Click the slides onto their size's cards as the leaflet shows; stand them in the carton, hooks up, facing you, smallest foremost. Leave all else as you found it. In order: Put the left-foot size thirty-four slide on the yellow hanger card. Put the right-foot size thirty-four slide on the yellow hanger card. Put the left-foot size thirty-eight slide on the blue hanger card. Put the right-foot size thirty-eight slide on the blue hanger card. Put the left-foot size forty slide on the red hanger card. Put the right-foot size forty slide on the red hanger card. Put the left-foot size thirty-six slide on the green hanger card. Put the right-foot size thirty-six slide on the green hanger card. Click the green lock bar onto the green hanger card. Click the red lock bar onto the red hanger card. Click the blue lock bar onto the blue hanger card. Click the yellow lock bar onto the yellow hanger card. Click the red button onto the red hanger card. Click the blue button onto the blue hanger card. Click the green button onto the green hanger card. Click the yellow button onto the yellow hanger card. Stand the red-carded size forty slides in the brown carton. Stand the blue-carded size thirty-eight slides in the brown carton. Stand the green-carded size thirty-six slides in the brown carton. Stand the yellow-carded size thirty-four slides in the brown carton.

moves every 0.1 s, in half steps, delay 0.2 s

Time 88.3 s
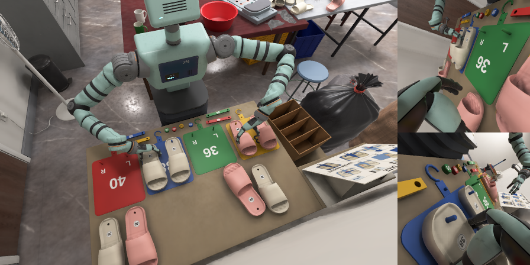C560 R441725341511598481594496533081t510491604i515587605m502585605e358680383 L563698354513591460594501534081t513515601i518407602m504406603e607648443

R500492500
R500484502
R498484502
hold
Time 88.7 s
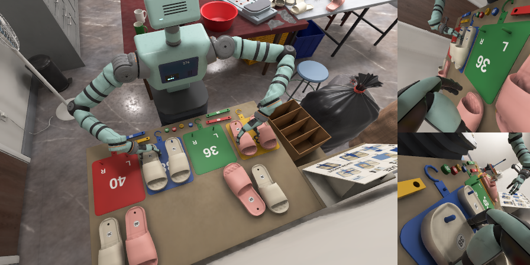C560 R441725340510598481594497533081t512491604i517586605m503585605e358679383 L563698353513591461594501534081t513515601i518407602m504406603e607648443

hold
hold
R500496502
R500498502t501528503i499483503m500488500
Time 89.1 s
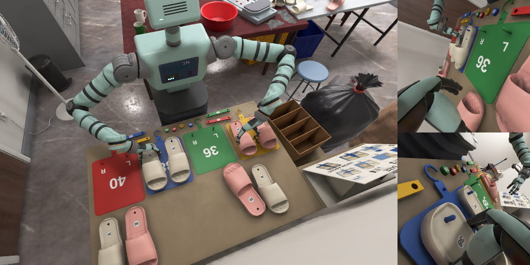C560 R441723340509598481594498533081t512491604i517586605m503585606e358678382 L563698354513591460594501534081t513515601i518407602m504406603e607648443

R500504502t500502501i500498501m500499500
R500504502t500499500i500501500m500501500
R498500502t500499500i500501500m500502500
R498500502500500500500t499500500i500502499m500502500
Rt500499500i500502499m500503500
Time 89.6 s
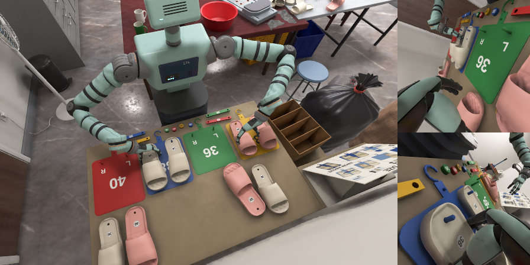C560 R441724340509598481594498533081t512488603i517587605m503586606e358679382 L563698354513591460594501534081t513515601i518407602m504406603e607648443

Rt501494497i500508495m500506497
Ri501509495
R498498500t501497498i501510493m500504498
Rt501501500i501504497
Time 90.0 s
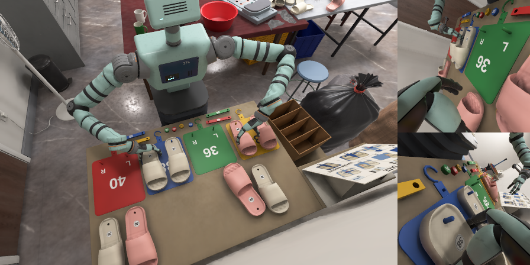C560 R441724341509598481594498533081t512485601i517590604m503591604e358679383 L563698354513591460594501534081t513515601i518407602m504406603e607648443

Ri500499500
R500494502 L500498502
R500472502t500501500 L518498507
R500442502i500499500m500501499 L537498516
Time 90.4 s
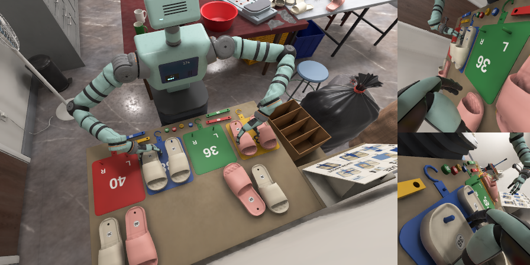C560 R441724340509598481594498533081t513485601i518595601m503594603e358679383 L563698353513591460594501534081t513515601i518407602m504406603e607648443

R512420500500504498500t500494497i500506496m501507496 L557496522
R526410495502508498500t499494497i500506496 L572496528
R553434488503518495500 L578498529
R581466477503528493500m500502499e549524442 L578498529
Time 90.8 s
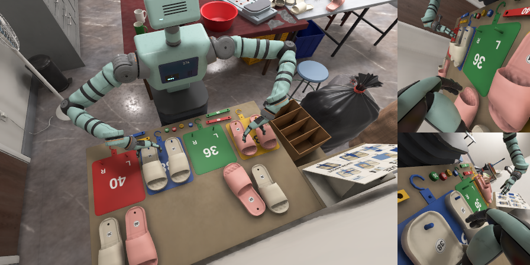C560 R443711340509598481595497531081t513483600i518596600m503597601e357672379 L572698357513591460594501534081t513515601i518407602m504406603e608646448

R597484474503534493500t500499499e566544439 L567498524
R601494474503534491500e575548442 L554498519
R601496474503534491500e582548447 L533498514
R599498476503536491500e589548453
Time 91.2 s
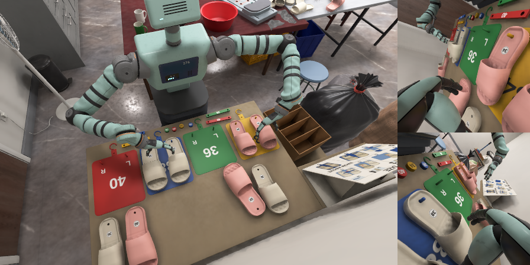C560 R460704335508598481599493510081t512479598i518599598m504600599e366674367 L588698362513591460594501534081t513515601i518407602m504406603e608643456

R599496476503536491500e595544461
R599498476503536491500e601540465
R601498476503534491500e605536473
R601498474503534491500
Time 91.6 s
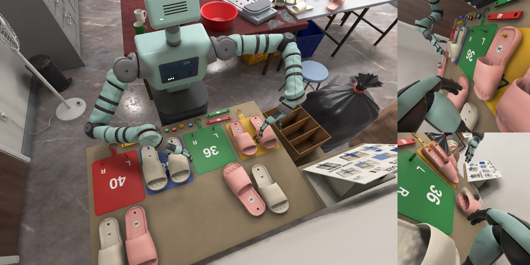C560 R483704329509598482598488483081t512479598i518599598m504600599e385683356 L591698364513591460594501534081t513515601i518407602m504406603e607642458

R599496474501536492500
R599498476501536492500
R599498476501536492500
R599498476501536492500
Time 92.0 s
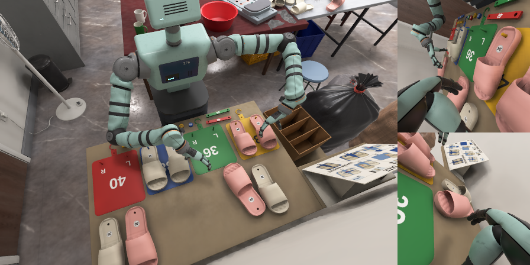C560 R505704323509598483589484457081t512479598i518599598m504600599e408689351 L591698364513591460594501534081t513515601i518407602m504406603e607642458

R599498476503534491500
R599498476503534491500
R600498478501536492500e607462507
R597498476501536492500e605446507
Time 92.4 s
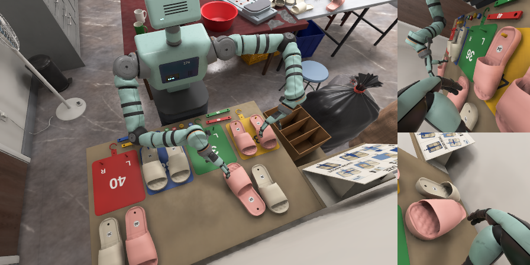C560 R527704317510598483574482435081t512479597i518599598m504600599e433689351 L591698364513591460594501534081t513515601i518407602m504406603e607642458

R584502479501530494500e595452517
R567510486501524494500
R537508493499514496500
hold
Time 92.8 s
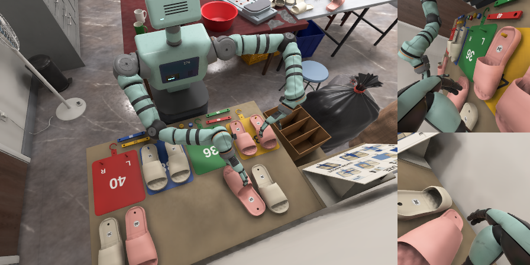C560 R547705312510598483555480419081t512479597i518599598m504600599e456679354 L591698364513591460594501534081t513515601i518407602m504406603e607641458

R498498502
hold
R498500500
R498518498
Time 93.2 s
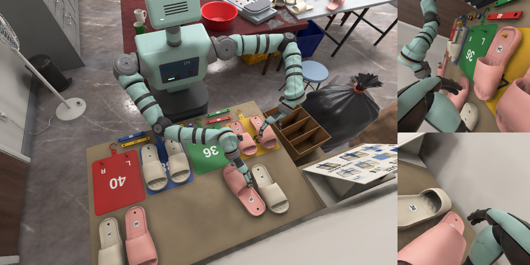C560 R551706311510598482551480417081t512479597i518599598m504600599e462676356 L591698364513591460594501534081t513515601i518407602m504406603e607641458

R498542498500498498500
R498550498
R496542499
R496524503
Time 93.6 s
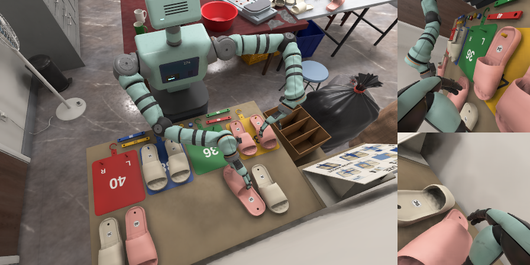C560 R551712310511598482552479417081t512479597i518599598m504600599e461678357 L591698364513591460594501534081t513515601i518407602m504406603e607641458

hold
hold
Rt500501501i500499501m500498501
Rt500507504i500493504m500492504
Rt500512506i500488507m500487506 L498496500
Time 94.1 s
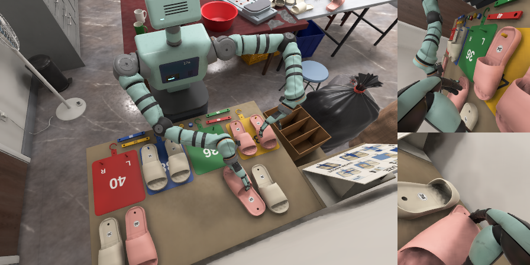C560 R551717310511598482552479417081t512479597i518599598m504600599e461680358 L591698364513591460594501534081t513515601i518407602m504406603e607641458

Ri500488506m500488505
Ri500502499m500489503
Rt501494496m500490501
Rm500488500
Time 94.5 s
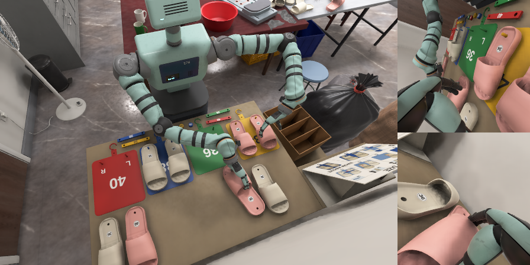C560 R551717310511598482552479417081t512486602i518595602m504588605e461679358 L591698364513591460594501534081t513515601i518407602m504406603e607642457

Rt501498499i500496502m500501500
Rt500519506i500487505m500498500
Rt500533507i499479506m500496500
Rt501528506i499483504m500494500
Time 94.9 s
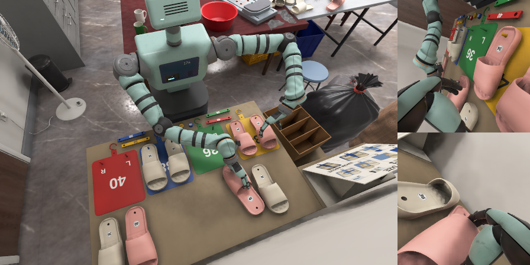C560 R551717310511598482552479417081t513482599i518595601m504581606e461680358 L591698363513591460594501534081t513515601i518407602m504406603e607642457

Rt501525504i499483504m500494500
Rt501525504i500483504m500493500
Rt502527504i500483504
Rt502529504i499482504
hold
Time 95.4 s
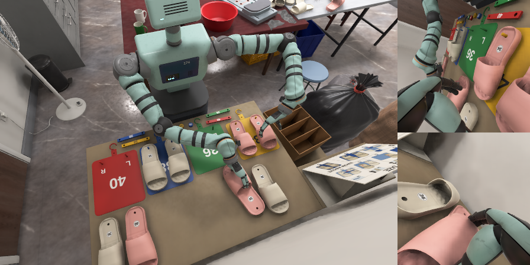C560 R551717310511598483552480417081t512488602i518590603m504579605e462679358 L591698364513591460594501534081t513515601i518407602m504406603e607642457

Rt502531504i499481504m500493500
R498498498
R484498489498492498500t502533504i499479505m500492501
R466496478498480498500t502534503m500492500
R456496471498470498500
R454496468498466498500i500477504m500492500
R454496472500464500500
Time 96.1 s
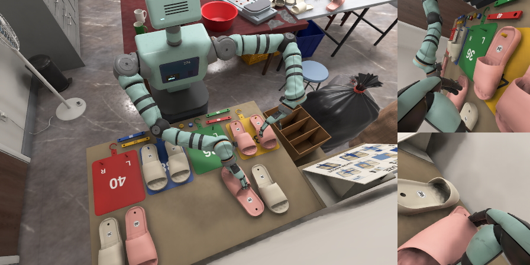C560 R548717308512598484558480421081t514488603i517591603m504579605e457680355 L591698364513591460594501534081t513515601i518407602m504406603e607642457

R457496475500464500500e450484468
R460496479498464498500t499533503e452482472
R458496479500466498500
R454498480500466498500
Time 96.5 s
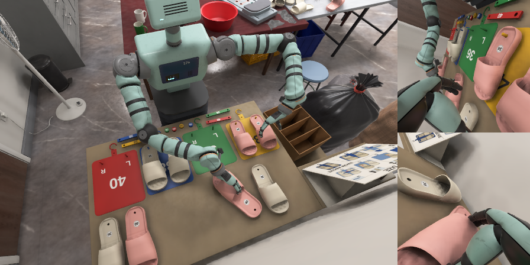C560 R539716302516598488576480439081t514489603i518591603m504579605e445679348 L591698363513591460594501534081t513515601i518407602m504406603e607642458

R454498482500464498500
R454496484500464500500t498533503
R452496484500466500500
R449496485500466498500
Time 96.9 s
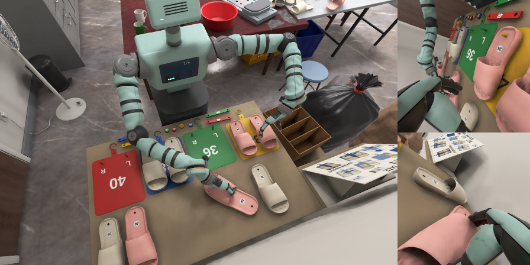C560 R530716298519598492590479461081t514489603i518590603m504579605e436676344 L591698364513591460594501534081t513515601i518407602m504406603e607642458

R447498485500466498500
R445498486500470498500
R443496486500474498500
R443496488500478498500t499532503m500491500
